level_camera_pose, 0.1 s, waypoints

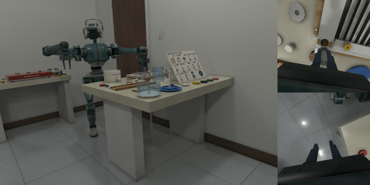R -670 144 1807, 0 100 0, 88 0 47, 36. L 46 225 1975, 0 100 0, 77 0 64, 17. Base. Camera 1055, -1 22 97, 100 6 0
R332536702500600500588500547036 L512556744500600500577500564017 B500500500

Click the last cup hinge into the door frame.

L511556744500600500577500564000
